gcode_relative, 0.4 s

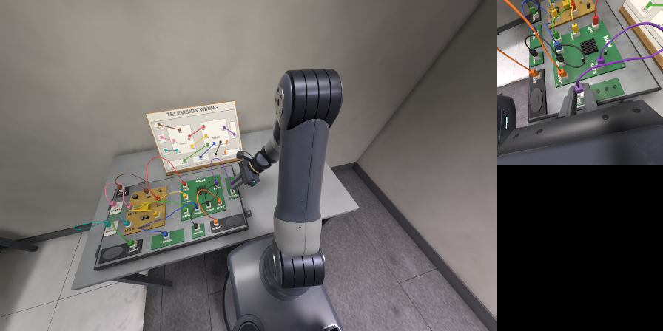R 408 95 111, 0 71 -70, 100 -1 -1, 15. Base. Head -15 51. Camera 15 133 722, 61 -16 -78, -26 -97 0

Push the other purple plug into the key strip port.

G91 G1 X-0.6 Y-0.3 Z-5.2 A0.0 B0.0 C0.0 S0.0
